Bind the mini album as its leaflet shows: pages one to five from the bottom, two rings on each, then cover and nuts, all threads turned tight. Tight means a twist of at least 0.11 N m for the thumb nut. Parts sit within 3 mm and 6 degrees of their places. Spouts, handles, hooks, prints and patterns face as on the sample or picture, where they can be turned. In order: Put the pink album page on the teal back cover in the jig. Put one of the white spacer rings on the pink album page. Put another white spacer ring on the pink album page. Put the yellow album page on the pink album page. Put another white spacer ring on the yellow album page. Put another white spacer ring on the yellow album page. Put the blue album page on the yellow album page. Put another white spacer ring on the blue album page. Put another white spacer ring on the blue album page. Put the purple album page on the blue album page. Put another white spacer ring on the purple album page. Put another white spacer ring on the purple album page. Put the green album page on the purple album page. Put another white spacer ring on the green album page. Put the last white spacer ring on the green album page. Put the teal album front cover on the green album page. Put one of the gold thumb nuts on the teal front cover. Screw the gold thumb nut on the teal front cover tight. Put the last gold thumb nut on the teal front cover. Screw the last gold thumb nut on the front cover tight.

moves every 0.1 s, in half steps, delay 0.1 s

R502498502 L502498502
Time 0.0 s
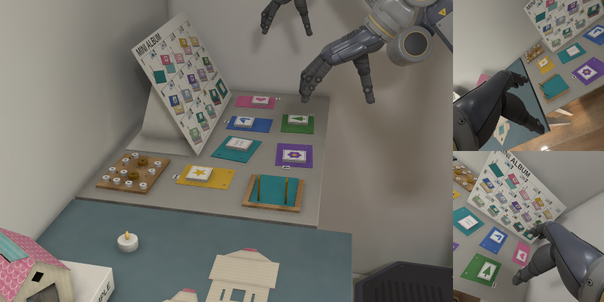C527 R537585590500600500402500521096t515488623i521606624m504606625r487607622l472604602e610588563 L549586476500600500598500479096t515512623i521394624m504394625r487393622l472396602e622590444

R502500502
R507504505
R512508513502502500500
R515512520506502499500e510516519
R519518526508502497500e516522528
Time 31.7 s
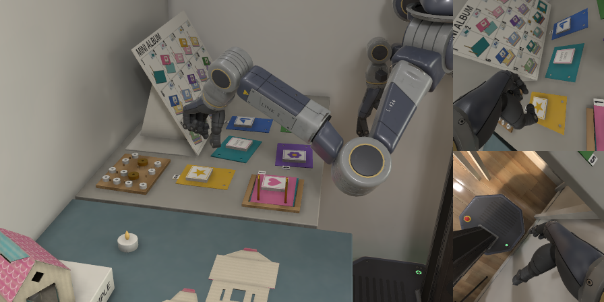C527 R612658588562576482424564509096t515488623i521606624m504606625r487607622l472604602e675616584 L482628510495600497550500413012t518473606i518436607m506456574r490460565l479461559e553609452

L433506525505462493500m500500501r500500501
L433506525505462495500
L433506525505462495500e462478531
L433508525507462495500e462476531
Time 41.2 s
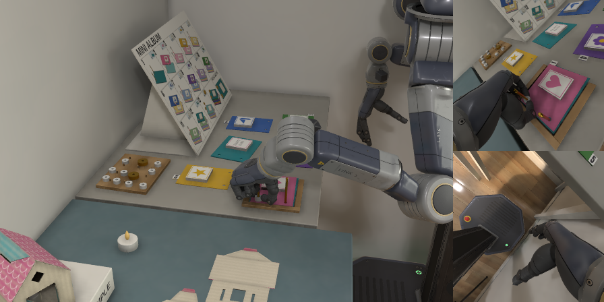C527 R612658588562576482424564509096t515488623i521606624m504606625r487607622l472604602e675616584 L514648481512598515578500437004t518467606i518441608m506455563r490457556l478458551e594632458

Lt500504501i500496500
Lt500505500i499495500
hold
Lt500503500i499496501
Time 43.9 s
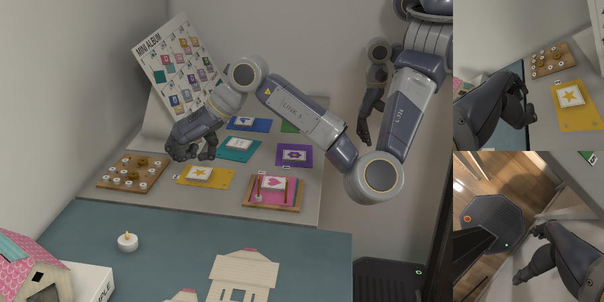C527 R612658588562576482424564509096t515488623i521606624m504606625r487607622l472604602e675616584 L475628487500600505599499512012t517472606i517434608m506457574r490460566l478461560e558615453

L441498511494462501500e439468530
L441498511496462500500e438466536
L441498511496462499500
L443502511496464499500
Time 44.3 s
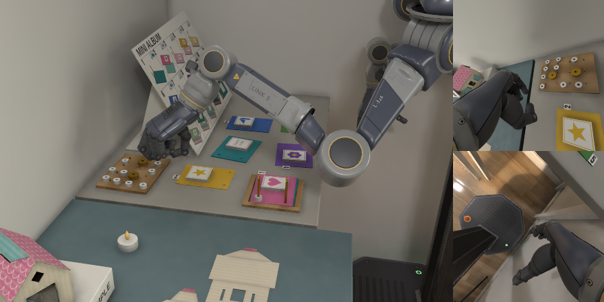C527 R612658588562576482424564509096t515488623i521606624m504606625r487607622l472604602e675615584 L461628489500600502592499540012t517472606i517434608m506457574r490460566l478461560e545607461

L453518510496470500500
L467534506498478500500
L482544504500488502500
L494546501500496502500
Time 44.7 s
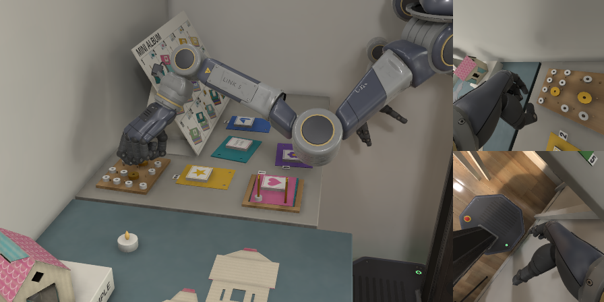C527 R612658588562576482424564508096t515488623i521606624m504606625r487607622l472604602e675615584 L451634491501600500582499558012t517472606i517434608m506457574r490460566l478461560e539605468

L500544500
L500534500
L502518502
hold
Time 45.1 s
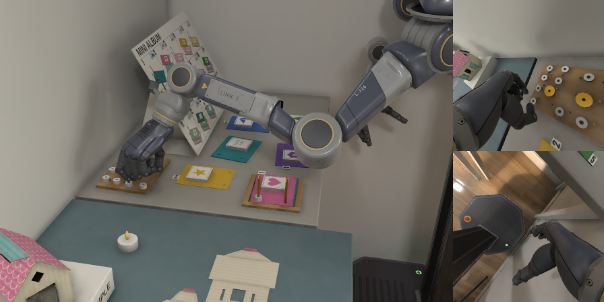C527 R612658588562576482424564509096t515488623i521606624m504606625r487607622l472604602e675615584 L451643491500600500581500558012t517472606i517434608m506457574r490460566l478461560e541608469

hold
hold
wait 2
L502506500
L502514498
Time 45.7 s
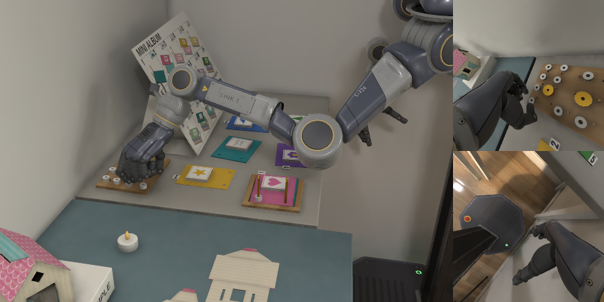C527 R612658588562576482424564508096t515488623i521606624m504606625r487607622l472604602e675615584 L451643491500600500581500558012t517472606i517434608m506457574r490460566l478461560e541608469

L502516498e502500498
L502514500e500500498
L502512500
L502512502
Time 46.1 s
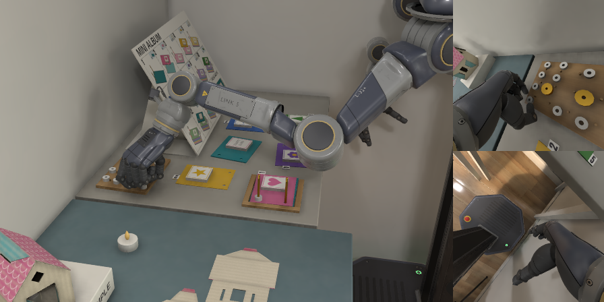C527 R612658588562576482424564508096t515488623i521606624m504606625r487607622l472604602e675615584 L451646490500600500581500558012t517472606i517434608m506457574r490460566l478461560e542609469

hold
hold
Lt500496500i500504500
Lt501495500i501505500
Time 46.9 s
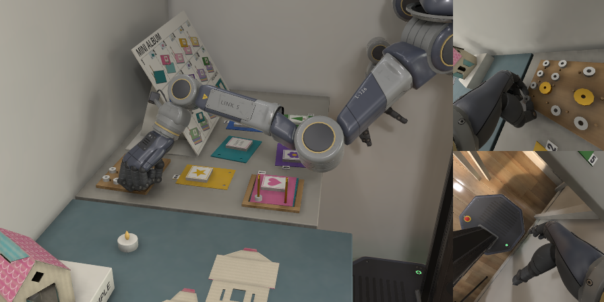C527 R612658588562576482424564508096t515488623i521606624m504606625r487607622l472604602e675615584 L451647490500600500581500558004t517467607i518439608m506457574r490460566l478461560e542609469

Lt500501499i500501499
Lt501499498i501503498m500500498r500499498l501500498
Lt501496497i501505497m500500497r500500497
Lm500500497l501500497
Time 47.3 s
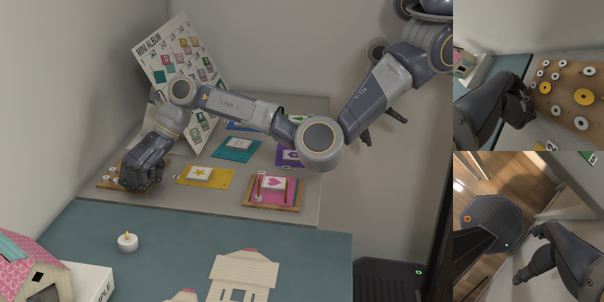C527 R612658588562576482424564508096t515488623i521606624m504606625r487607622l472604602e675615584 L451648490500600500581500558004t518467606i518440607m506457573r490460564l479461558e542609469

Lt501495498i501506498m500500497r500500497l501500497
Lt500495498m500500497r500500497
Lm500500497r500500497l501500498
Lm500500497r500500497l500500498
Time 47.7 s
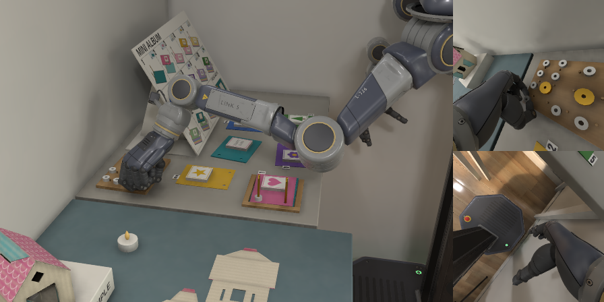C527 R612658588562576482424564508096t515488623i521606624m504606625r487607622l472604602e675615584 L451648490500600500581500558003t518467606i519441607m506457569r490460561l479461555e542609469

hold
L502498502m500500497r500499497l500500498
L502486502
L502468502m500500497l500499498
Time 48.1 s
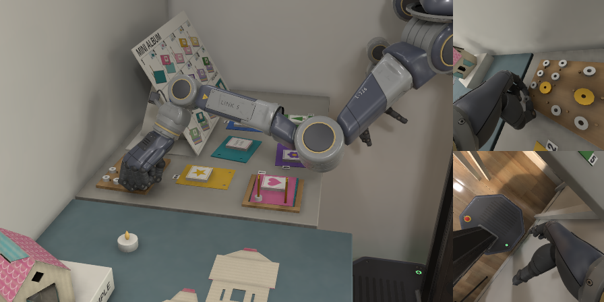C527 R612658588562576482424564508096t515488623i521606624m504606625r487607622l472604602e675616584 L451647490500600500581500558003t518467606i519441608m506457566r491459558l479461553e542609469

L502442500
L508424499t501495498m500499498r499499499
L530424494500498500500
L557436491m500499499r499499499l500499499e512496470
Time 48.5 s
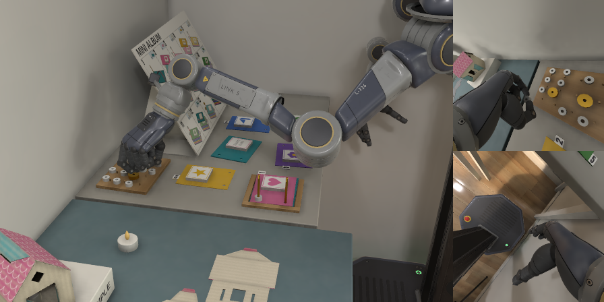C527 R612658588562576482424564508096t515488623i521606624m504606625r487607622l472604602e675615584 L453633490500600500581500559003t518467606i519441608m506456563r490459557l479460552e540605467

L583462486e534518462
L601486483e550538464
L609496482500498498500m500499500r500498499l500499500e559544469
L611498482e561542472
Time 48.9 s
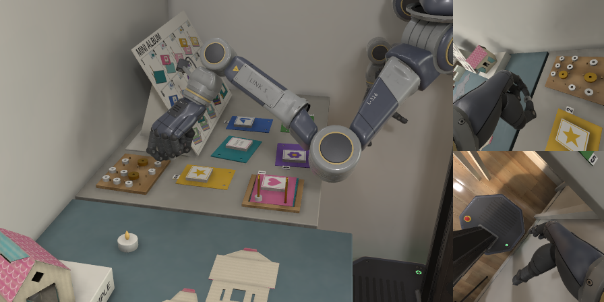C527 R612658588562576482424564508096t515488623i521606624m504606625r487607622l472604602e675616584 L473627486500600500580500559004t518467606i519441608m506455563r490458556l478459551e550612459

L611500482e566542478
L609500482500498498500e566540484
L609498482e569538487
L609498484e572536493
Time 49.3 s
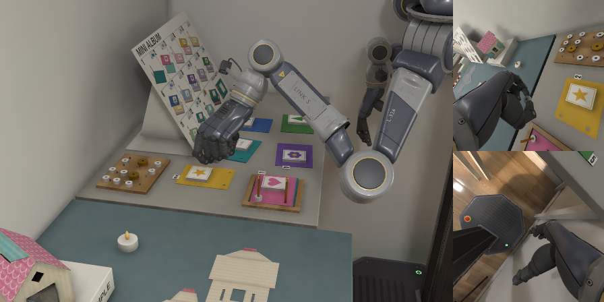C527 R612658588562576482424564508096t515488623i521606624m504606625r487607622l472604602e675616584 L497627482500600500580500560004t518467606i519441608m506455563r490457556l478458551e565621455

L605498485500498498500e569530491
L599498486500498500500e564490448
L595500484e563458420
L591502483500498496500e564458432
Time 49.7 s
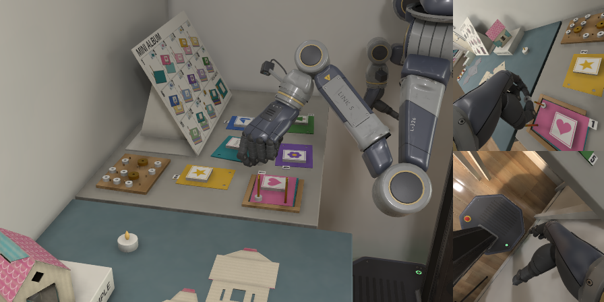C527 R612658588562576482424564508096t515488623i521606624m504606625r487607622l472604602e675616584 L518627479499600500579501561004t518467606i519441608m506455563r490457556l478458551e580620445

L563510490e553472457
L532520498e540486479
L512516501e521500493
Le508502499
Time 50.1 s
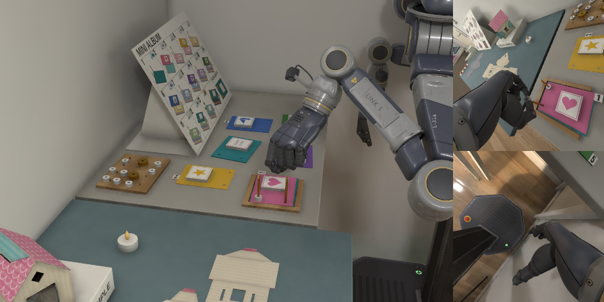C527 R612658588562576482424564509096t515488623i521606624m504606625r487607622l472604602e675616584 L527630477500600500579500562004t518467606i519441608m506455563r490457556l478458551e589617440

hold
hold
L502508500
L500516500
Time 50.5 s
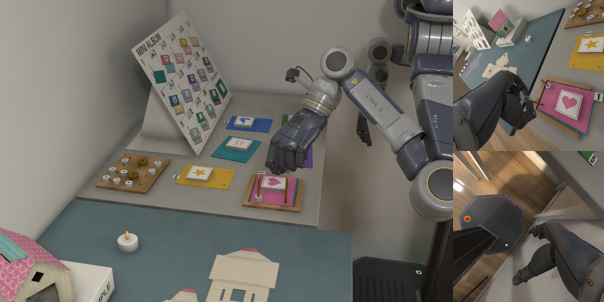C527 R612658588562576482424564509096t515488623i521606624m504606625r487607622l472604602e675615584 L528630477500600500579500562004t518467606i519441608m506455563r490457556l478458551e590617440

L500516500
L500512500
L500510500
L502508500
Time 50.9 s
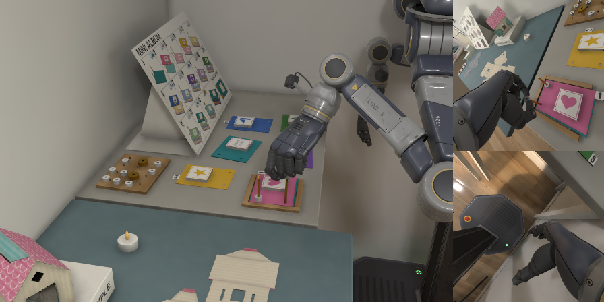C527 R612658588562576482424564509096t515488623i521606624m504606625r487607622l472604602e675615584 L527634477501600500579500562004t518467606i519441608m506455563r490457556l478458551e593618440

hold
hold
hold
L500512502
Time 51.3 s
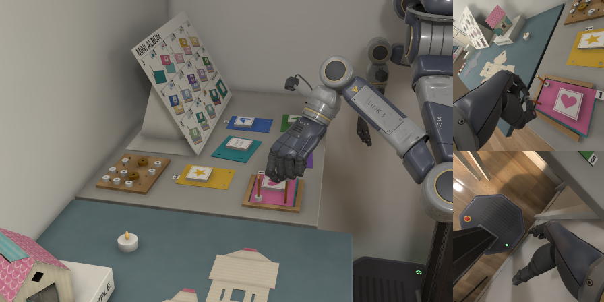C527 R612658588562576482424564509096t515488623i521606624m504606625r487607622l472604602e675615584 L527634477500600500579500562004t518467606i519441608m506455563r490457556l478458551e594618440

L500526502
L502536500
L502540500e528498495
L500540502e518486482
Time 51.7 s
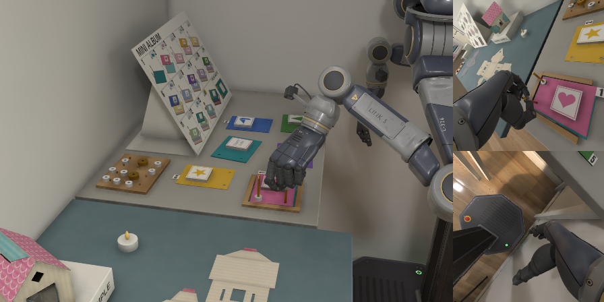C527 R612658588562576482424564508096t515488623i521606624m504606625r487607622l472604602e675616584 L527642477500600500579500562004t518467606i519441608m506455563r490457556l478458551e599618440

L500538502e509476477
L502530500e503476479
L502518500t500496499i500505498e500482484
L502508500t500499499i500502499e499490492
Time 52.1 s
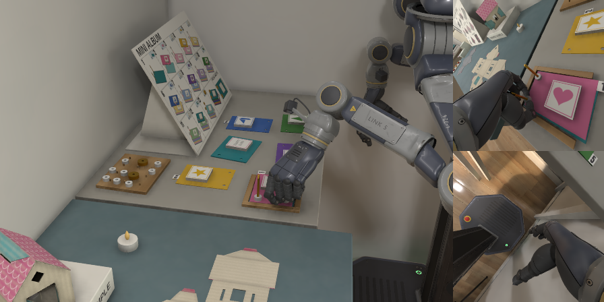C527 R612658588562576482424564509096t515488623i521606624m504606625r487607622l472604602e675616584 L527648477500600500579500562004t518467606i518441608m506455563r490457556l478458551e600613436

L500502502t500501500i500499500
Lt500502500i500497500
Lt500504501i500496500
Lt500504500i500496500
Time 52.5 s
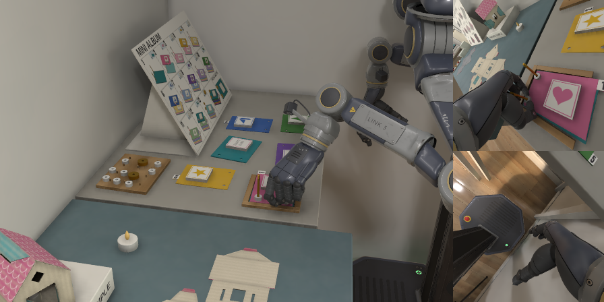C527 R612658588562576482424564509096t515488623i521606624m504606625r487607622l472604602e675615584 L527648477500600500579500562007t518469606i518439607m506455563r490457556l478458551e599613436

hold
Li500497501
hold
Li499497501
Lt500499500i499497501
Li499496501
hold
L500498498i499496502
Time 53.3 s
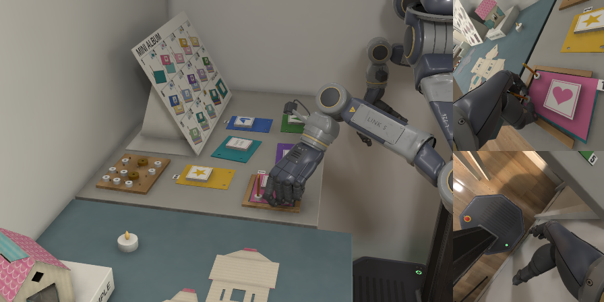C527 R612658588562576482424564508096t515488623i521606624m504606625r487607622l472604602e675615584 L527648477500600500579500561010t519471606i518437607m506455563r490457556l478458551e599613436

L500486498e490486485
L500470498e477474477
L500450502t499500500i500499500m500501503r500501502l500501501e470478484
L500432502i500501499m500501506r500504504l500500503e465488492
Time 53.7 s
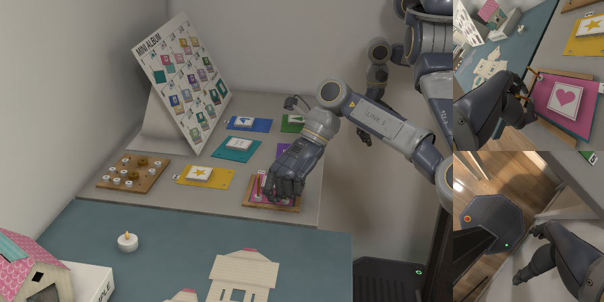C527 R612658588562576482424564509096t515488623i521606624m504606625r487607622l472604602e675616584 L527642477500600500579500562012t518471606i517433609m506455563r490457556l478458551e595609433

L497422504500504500500i500502499r500501505l500501503e453490498
L487426512500508500500t499505500i500497499m500500506r500501503l501502506e443488499
L467452524500518500500t499512501i499488500m500500505r500500506e440484501
L448482535500530500500t497514506i498484506m500501505l501500503e448484502
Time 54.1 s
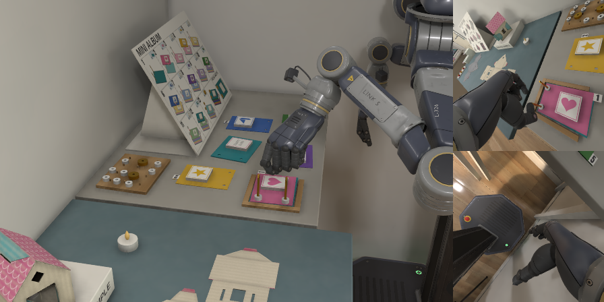C527 R612658588562576482424564509096t515488623i521606624m504606625r487607622l472604602e675615584 L524628479500600500583500556018t517475607i517430608m506456571r490459561l478461557e583606433

L436496540500536500500t497512506r500501505l501500502e454486504
L437498542500536500500t498508504r500500502e456484505
L437498542500536502500e458484505
L437500542500536502500l500500501e461486507
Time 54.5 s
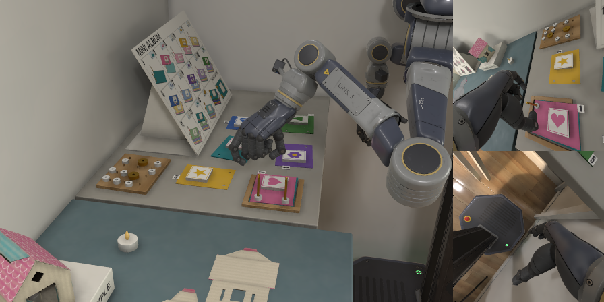C527 R612658588562576482424564509096t515488623i521606624m504606625r487607622l472604602e675616584 L509627488501600500595499531036t515488612i515418614m506457574r490460566l479461559e573603434

L437500542500536502500e461486509
L436500540500534502500e461484511
L438500540500534502500e461484513
L438500540500536502500
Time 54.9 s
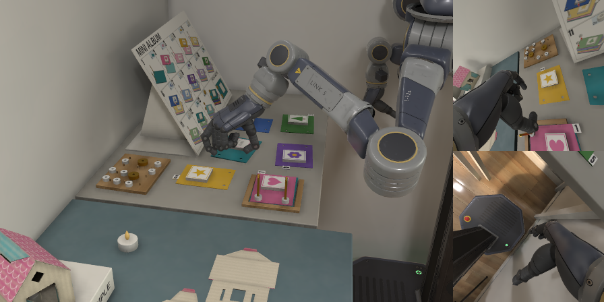C527 R612658588562576482424564509096t515488623i521606624m504606625r487607622l472604602e675616584 L495627497501600499600500505036t515489612i515418614m506457574r490460566l479461559e564599436

L438502540500536502500
L444508537502532502500
L457524527502524500500
L474538517500516500500
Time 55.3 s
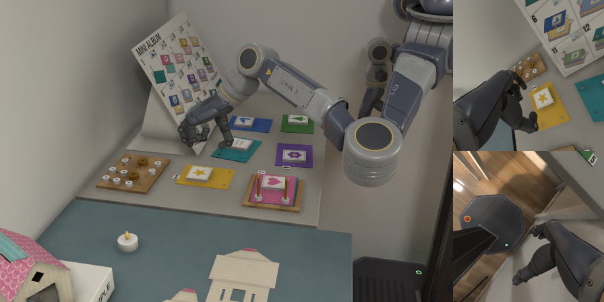C527 R612658588562576482424564508096t515488623i521606624m504606625r487607622l472604602e675616584 L483630505501600500598499481036t515489612i515418614m506457574r490460566l479461560e556598441

L487546510500508502500e505514505
L496546502
L500540500500500502500
L502530500
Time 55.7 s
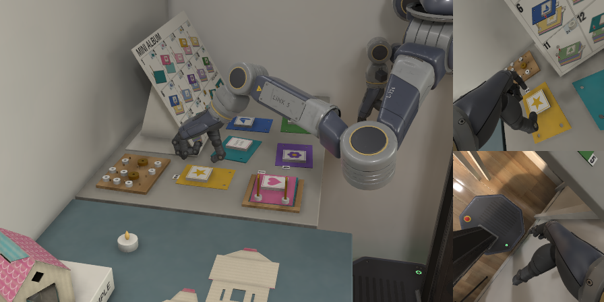C527 R612658588562576482424564509096t515488623i521606624m504606625r487607622l472604602e675615584 L481640506500600500597500477036t515489612i515418614m506457574r490460566l479461560e558601442

L502516502
L502504502
hold
hold
L502498500
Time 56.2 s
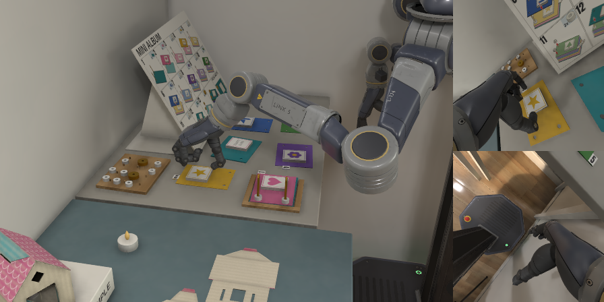C527 R612658588562576482424564508096t515488623i521606624m504606625r487607622l472604602e675615584 L481642506500600500597500477036t515489612i515418614m506457574r490460566l479461560e558603442

hold
L502504500
L502512500
L502516500
L502516500
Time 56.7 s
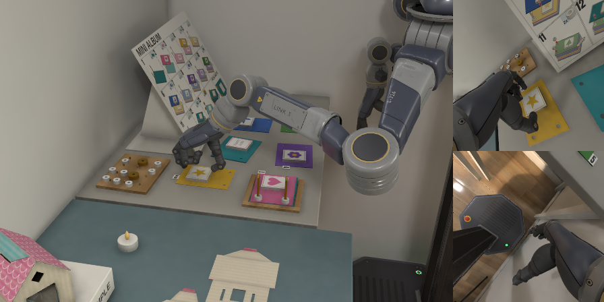C527 R612658588562576482424564508096t515488623i521606624m504606625r487607622l472604602e675615584 L481644506500600500597500477036t515489612i515418614m506457574r490460566l479461560e559604443

L502516500
L502514500
L502512502
L502512502
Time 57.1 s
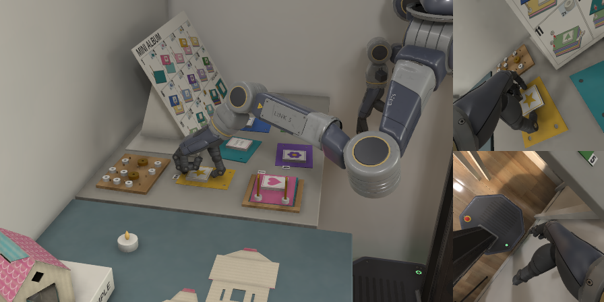C527 R612658588562576482424564508096t515488623i521606624m504606625r487607622l472604602e675615584 L481647506499600500597501477036t515489612i515418613m506457574r490460566l479461560e560606443

L504514501
L502514500t502495495i501505494
Lt502495495
hold
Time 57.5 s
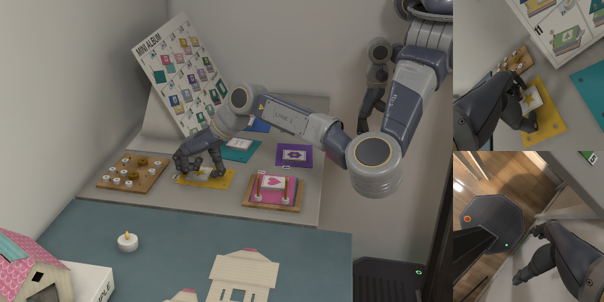C527 R612658588562576482424564508096t515488623i521606624m504606625r487607622l472604602e675615584 L481649506500600500597500477031t515485608i516422609m506457574r490460566l479461560e560606443

R500498500 Lt501498499i500499500
Lt500498501i500502501
Lt500496500i501506500m500500497r500500497l500500498
Lt500494500i501508499l501500497
Lm500500497r500500497
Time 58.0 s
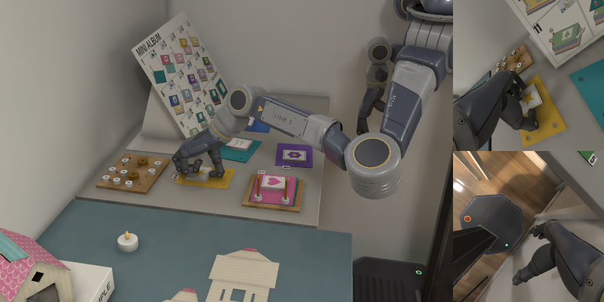C527 R612658588562576482424564508096t515488623i521606624m504606625r487607622l472604602e675616584 L480649506499600500597501477029t516483607i516422608m506457573r490460565l478460559e560606443

Lt500491498i501509498m500500497r500500497l501499498
Lm500500497r500500497l501500498
Lm500500497l500500498
Lm500500497r500500497l500500498
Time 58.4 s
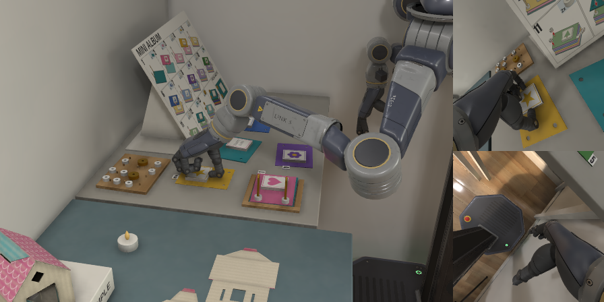C527 R612658588562576482424564508096t515488623i521606624m504606625r487607622l472604602e675616584 L481649506499600500597501477028t516483607i516423608m506457568r490460561l479460555e560606443

hold
L504496501m500500497r500499497l500499498
L504482501
L502460502e485476492
L500436502m500499498r500499498l500499498
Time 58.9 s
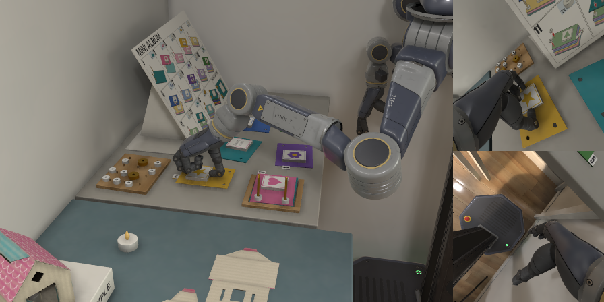C527 R612658588563576482424564508096t515488623i521606624m504606625r487607622l472604602e675616584 L481646506500600500597500477028t516482607i516423608m506456565r490459558l478459553e559604443

L504420500500504500500
L510416499500508500500
L518432496500516500500m500499499r499498499
L528462495500528500500e517478476
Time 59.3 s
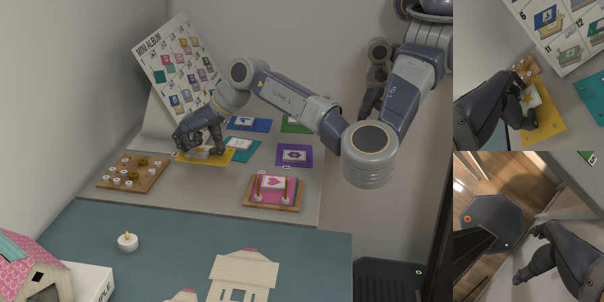C527 R612658588562576482424564508096t515488623i521606624m504606625r487607622l472604602e675616584 L482630506499600500596501473028t516482607i516423608m506455563r490458556l478458551e557597440

L535484492500534500500
L537494491500536500500
L535498492500538500500
L535500492500538500500
